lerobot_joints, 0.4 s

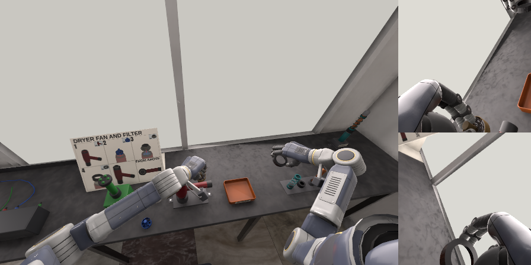R joints 55 27 -6 83 54 -91 -84, 476 -438 241, 35 -3 -94, 72 65 25, 52, tips 16 15 124, 24 82 126, 6 81 125, -10 43 56, -22 42 51. L joints 30 40 -89 101 13 -53 34, 463 -68 229, 21 -17 -96, -75 61 -27, 5, tips 16 -36 124, 23 -56 125, 7 -57 126, -10 -43 57, -22 -41 51. Torso joints 706. Base. Camera 115 -13 812, 71 -10 -69, -14 -99 0
{"right_j1.pos": 55.3, "right_j2.pos": 27.0, "right_j3.pos": -6.1, "right_j4.pos": 83.1, "right_j5.pos": 54.2, "right_j6.pos": -91.1, "right_j7.pos": -84.0, "right_grip.pos": 54, "right_thumb_x.pos": 15.9, "right_thumb_y.pos": 14.6, "right_thumb_z.pos": 124.4, "right_index_x.pos": 23.7, "right_index_y.pos": 81.6, "right_index_z.pos": 125.6, "right_middle_x.pos": 6.5, "right_middle_y.pos": 81.4, "right_middle_z.pos": 125.4, "right_ring_x.pos": -10.4, "right_ring_y.pos": 43.2, "right_ring_z.pos": 56.1, "right_little_x.pos": -22.1, "right_little_y.pos": 42.0, "right_little_z.pos": 51.2, "left_j1.pos": 29.8, "left_j2.pos": 39.5, "left_j3.pos": -88.6, "left_j4.pos": 101.0, "left_j5.pos": 13.4, "left_j6.pos": -53.2, "left_j7.pos": 34.0, "left_grip.pos": 5, "left_thumb_x.pos": 15.5, "left_thumb_y.pos": -36.3, "left_thumb_z.pos": 124.4, "left_index_x.pos": 23.5, "left_index_y.pos": -56.2, "left_index_z.pos": 125.4, "left_middle_x.pos": 6.6, "left_middle_y.pos": -56.6, "left_middle_z.pos": 125.5, "left_ring_x.pos": -10.5, "left_ring_y.pos": -42.9, "left_ring_z.pos": 56.7, "left_little_x.pos": -22.0, "left_little_y.pos": -41.4, "left_little_z.pos": 51.4, "t1.pos": 706.2, "forward.pos": 0.0, "left.pos": 0.0, "turn_left.pos": 0.0}

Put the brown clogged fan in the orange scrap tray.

{"right_j1.pos": 55.4, "right_j2.pos": 26.9, "right_j3.pos": -6.0, "right_j4.pos": 82.9, "right_j5.pos": 54.3, "right_j6.pos": -91.1, "right_j7.pos": -84.2, "right_grip.pos": 39, "right_thumb_x.pos": 16.8, "right_thumb_y.pos": 39.1, "right_thumb_z.pos": 119.4, "right_index_x.pos": 21.7, "right_index_y.pos": 68.8, "right_index_z.pos": 124.3, "right_middle_x.pos": 7.1, "right_middle_y.pos": 68.8, "right_middle_z.pos": 122.5, "right_ring_x.pos": -10.1, "right_ring_y.pos": 43.0, "right_ring_z.pos": 56.4, "right_little_x.pos": -21.7, "right_little_y.pos": 42.0, "right_little_z.pos": 51.3, "left_j1.pos": 7.3, "left_j2.pos": 43.7, "left_j3.pos": -80.9, "left_j4.pos": 87.0, "left_j5.pos": 11.9, "left_j6.pos": -49.1, "left_j7.pos": 40.0, "left_grip.pos": 0, "left_thumb_x.pos": 16.1, "left_thumb_y.pos": -44.7, "left_thumb_z.pos": 121.9, "left_index_x.pos": 22.9, "left_index_y.pos": -53.2, "left_index_z.pos": 124.6, "left_middle_x.pos": 6.4, "left_middle_y.pos": -51.8, "left_middle_z.pos": 123.6, "left_ring_x.pos": -10.4, "left_ring_y.pos": -42.9, "left_ring_z.pos": 55.8, "left_little_x.pos": -21.7, "left_little_y.pos": -41.4, "left_little_z.pos": 51.3, "t1.pos": 707.1, "forward.pos": -0.1, "left.pos": -0.1, "turn_left.pos": 0.0}
